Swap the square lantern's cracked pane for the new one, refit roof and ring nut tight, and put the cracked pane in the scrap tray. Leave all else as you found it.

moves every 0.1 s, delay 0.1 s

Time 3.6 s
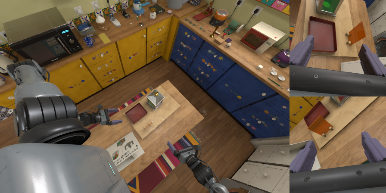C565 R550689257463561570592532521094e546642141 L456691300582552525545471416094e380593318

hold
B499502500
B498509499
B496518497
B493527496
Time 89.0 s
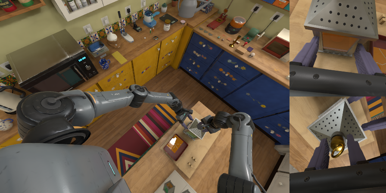C565 R599691283500600500447500585039e571602218 L588714293561561449435500424074e489622309

R500499501500447500500
R500500500500447500500
R499500500500447500500
R500500500500447500500
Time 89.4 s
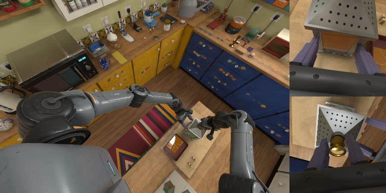C565 R599691283500600500402500520039e571600219 L588714293561561449435500424074e489622309

R500500500500447500500
R500500500500447500500
R501500500500447500500
R500500500500447500500
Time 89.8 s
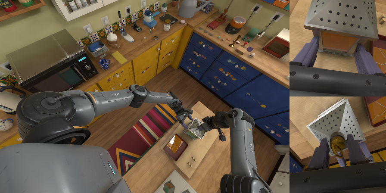C565 R599690283500600500419500442039e572598220 L588714293561561449435500424074e489622309

R499500500500448500500
R500499500500447500500
R501500500500447500500
R500500500500447500500
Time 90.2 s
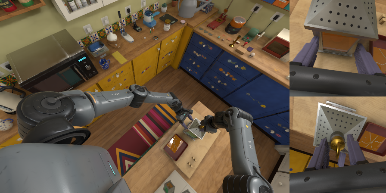C565 R599690283500600500486500401039e573595220 L588714293561561449435500424074e489622309

R500500500500447500500
R500500500500447500500
R500500501500447500500
R500500500500448500500e504487502
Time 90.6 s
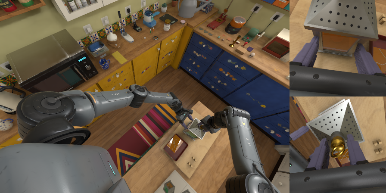C565 R599690283500600500563500422039e573592221 L588714293561561449435500424074e489622309

R500500500500448500500
R500500499500447501500
R499500500500447501500
R501499500501447500500
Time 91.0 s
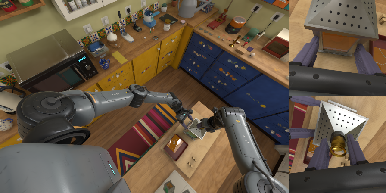C565 R599690283500600500600500492039e574587222 L588714293561561449436500424074e489622310

R501500500501447500500
R500500500500451500461
R499500501500467500500
R500500500500485500500
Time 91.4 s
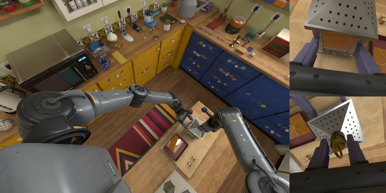C565 R599690283500600500578500562039e575582223 L588714293561561449435500424074e489622310

hold
R500500500500499500500
hold
hold
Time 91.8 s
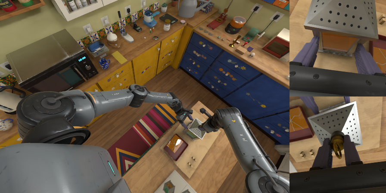C565 R599690283500600500573500568027e575581224 L588714293561561449435500424074e489622310

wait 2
R500500500500523500500
R500500501500546500500
R500500501500553500500
R500500500500553500500
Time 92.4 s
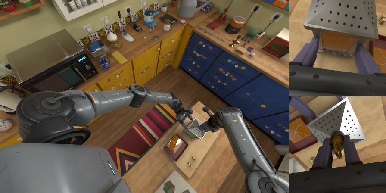C565 R599690283500600500592500539027e575583223 L588714293561561449435500424074e489622309

R500500500500553500500
R500500501500552500500
R500500501500552500500
R500500501500553500500
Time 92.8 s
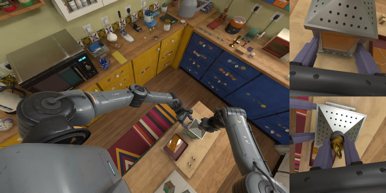C565 R599690283500600500592500460027e574588222 L588714293561561449435500424074e489622310

R500500500500553500500
R500500500500553500500
R500500500500553500500
R500500500500553500500
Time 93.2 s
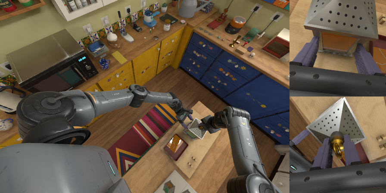C565 R599690283500600500534500406027e574592221 L588714293561561449435500424074e489622310

R500500500500553500500
R500500500500553500500
R500500500500553500500
R500500500500553501500
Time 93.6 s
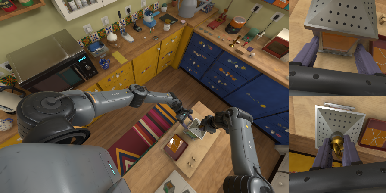C565 R599690283500600500455500411027e573596220 L588714293561561449435500424074e489622310

R500500500500553501500
R500500500500553500500
R500500500499553500500
R500500500500553501500
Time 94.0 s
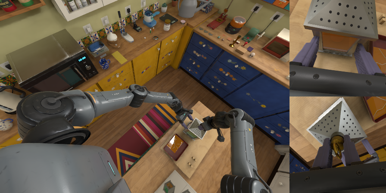C565 R599690283500600500404500471027e572598219 L588714293561561449435500424074e489622310

R500500500500553500500
R500500500500553500500
R500500500500553500500
R500500500500552500500
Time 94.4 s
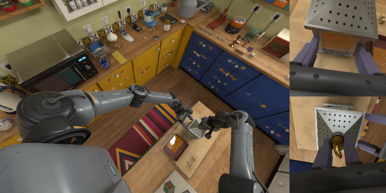C565 R599690283500600500414500550027e571601219 L588714293561561449435500424074e489622309

R500500500500552500500
R500500500500553500500
R500500500500553500500
R500500500500550500512
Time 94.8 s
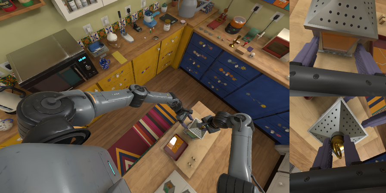C565 R599690283500600500477500597027e570603218 L588714293561561449435500424074e489622309

R500500500500533500500
hold
R500500500500483500500
R500500500500458500500
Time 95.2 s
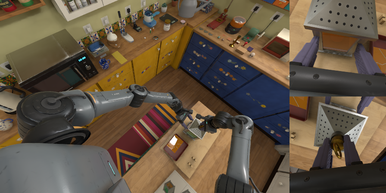C565 R599691283500600500526500597027e570605217 L588714293561561449435500424074e489622310

R500500500500448500500
R500500500500447500500
R500500500500447500500
R500500500500447500500
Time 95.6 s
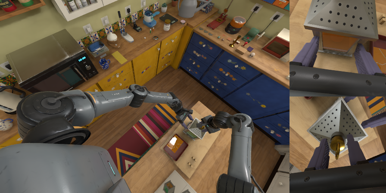C565 R599691283500600500456500590039e570603218 L588714293561561449435500424074e489622309

R500500500500447500500e502490505
R500500500500447500500
R500499500500447500500
R499500500500448500500
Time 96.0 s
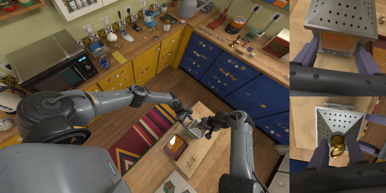C565 R599691283500600500404500529039e571600219 L588714293561561449435500424074e489622309

R500500500500447500500
R500499500500447500500
R500499500500447500500
R500500500500447500500
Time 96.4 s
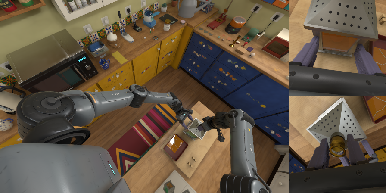C565 R599691283500600500413500451039e572598220 L588714293561561449435500424074e489622309

R500500500500447500500
R500499500500447500500
R500500500500447500500
R500500501500447500500
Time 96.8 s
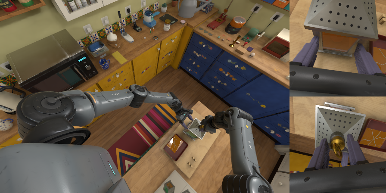C565 R599691283500600500476500403039e573595221 L588714293561561449435500424074e489622309

R500500500500447500500
R500500500501448500500
R501500500501448500500
R500500500500447500500
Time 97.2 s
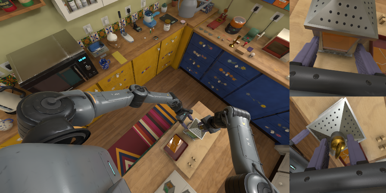C565 R599691283500600500554500416039e573592221 L588714293561561449435500424074e489622309

R499499501500447500500
R500500500500447500500
R501500499500447500500
R500500500500447500500
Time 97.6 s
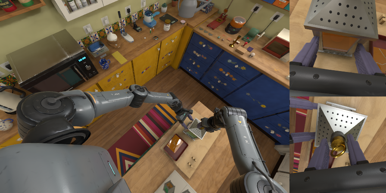C565 R599691283500600500598500482039e574588222 L588714293561561449435500424074e489622309

R500499500501447500500
R500500500501451500461
R501500499500468500500
R500500501500485500500
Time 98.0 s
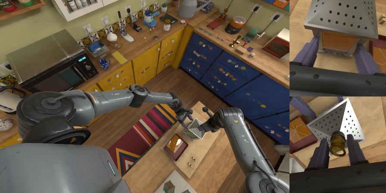C565 R599691283500600500582500557039e575584222 L588714293561561449435500424074e489622309

R500500500500495500500
hold
hold
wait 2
R500500500500523500500
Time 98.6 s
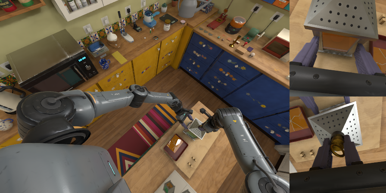C565 R599691283500600500573500568027e575583223 L588714293561561449435500424074e489622309

R500500500500545500500
R500500500500552500500
R500500500500553500500
R500500500500553500500
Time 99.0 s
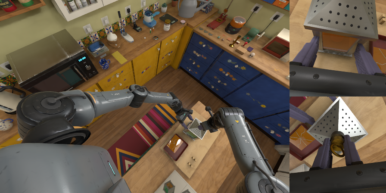C565 R599691283500600500598500520027e575586222 L588714293561561449435500424074e489622309

R500500500500553500500
R500500500500553500500
R500500501500553500500
R500500501500553500500
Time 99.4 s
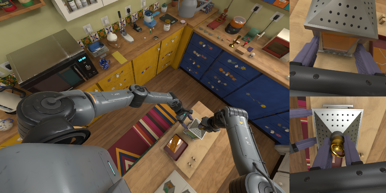C565 R599691283500600500582500443027e574591221 L588714293561561449435500424074e489622309

R500500500500553500500
R500500500500553500500
R500500500500553500500
R500500500500553500500
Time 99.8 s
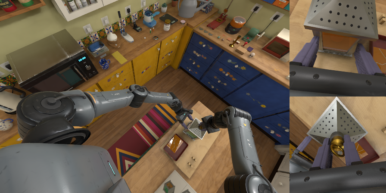C565 R599691283500600500514500401027e573594221 L588714293561561449435500424074e489622309

R500500500500552500500
R500500500500553500500
R500500500500553500500
R500500500500553501500
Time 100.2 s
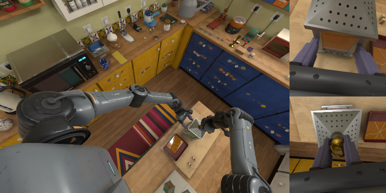C565 R599691283500600500438500422027e572597220 L588714293561561449435500424074e489622309

R500500500500553500500
R500500500500553500500
R500500500500553500500
R500500501500552500500
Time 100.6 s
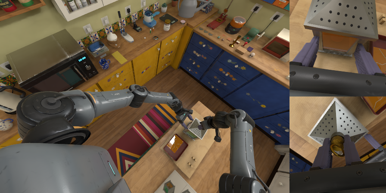C565 R599691283500600500400500492027e571599220 L588714293561561449435500424074e489622309

R500500501500553500500
R500500500500553500500
R500500500500553500500
R500500500500553500500e500504497
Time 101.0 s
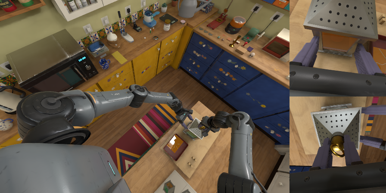C565 R599691283500600500425500567027e570602219 L588714293561561449435500424074e489622309

R500500501500553500500
R500500501500553500500
R500500500500550500512 L500500500
R500500500500533500500
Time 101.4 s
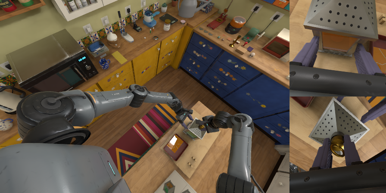C565 R599691283500600500497500600027e570604218 L588714293561561449435500424074e489622309

R500500500500511500500
R500500501500482500500
R500500501500459500500
R500500500500449500500
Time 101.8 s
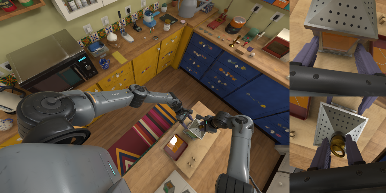C565 R599691283500600500514500599039e570604218 L588714293561561449435500424074e489622309

R500500499500447500500
R500500500501447500500
R500500500501447500500
R500500499500447500500
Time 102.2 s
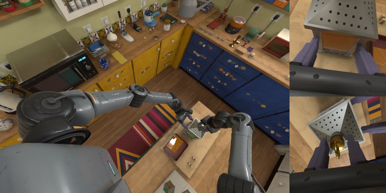C565 R599691283500600500439500579039e571602218 L588714293561561449435500424074e489622309

R500499500500447500500
R500499501500447500500
R500500500500447500500
R500500500500447500500
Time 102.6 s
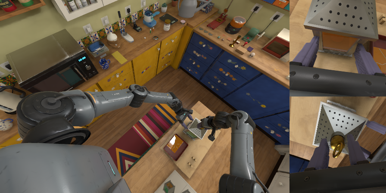C565 R599691283500600500401500510039e571600219 L588714293561561449435500424074e489622309

R500500500500447500500
R500500500500447500500
R500499500500447500500e502491502
R500500500500447500500
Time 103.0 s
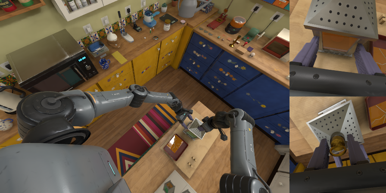C565 R599691283500600500424500434039e572597220 L588714293561561449435500424074e489622309

R500500500500447500500
R499500500501447500500
R500499500501447500500
R501500499500447500500
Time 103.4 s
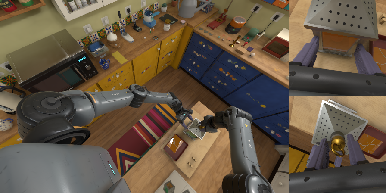C565 R599690283500600500496500400039e573594221 L588714293561561449435500424074e489622309

R500500501500447500500
R500500501500447500500
R500500500500448500500
R500499500501448500500
